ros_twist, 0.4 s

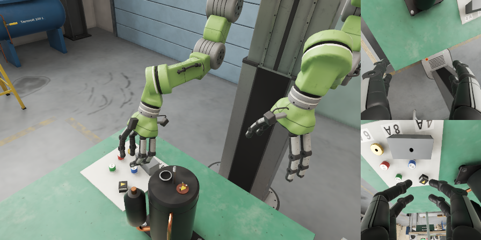R 515 -158 104, 42 -3 -91, 11 99 1, 33, tips 19 -25 146, 18 24 147, -18 24 147, -18 -24 147. L 342 179 237, 7 -8 -99, -41 -91 5, 126, tips 18 74 147, 18 -74 147, -18 -74 147, -18 74 147. Base. Camera 835 269 659, -62 -49 -61, -65 76 5

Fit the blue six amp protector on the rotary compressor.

right_twist: {linear: {x: -0.006, y: -0.050, z: -0.041}, angular: {x: -0.01, y: -0.02, z: -0.14}}
right_gripper: {position: 0.034}
right_thumb: {thumb_x: 0.000, thumb_y: 0.000, thumb_z: 0.000}
right_index: {index_x: 0.000, index_y: 0.000, index_z: 0.000}
right_middle: {middle_x: 0.000, middle_y: 0.000, middle_z: 0.000}
right_ring: {ring_x: 0.000, ring_y: 0.000, ring_z: 0.000}
left_twist: {linear: {x: 0.000, y: 0.000, z: 0.000}, angular: {x: 0.00, y: 0.00, z: 0.00}}
left_gripper: {position: 0.126}
left_thumb: {thumb_x: 0.000, thumb_y: 0.000, thumb_z: 0.000}
left_index: {index_x: 0.000, index_y: 0.000, index_z: 0.000}
left_middle: {middle_x: 0.000, middle_y: 0.000, middle_z: 0.000}
left_ring: {ring_x: 0.000, ring_y: 0.000, ring_z: 0.000}
cmd_vel: {linear: {x: 0.000, y: 0.000}, angular: {z: 0.000}}
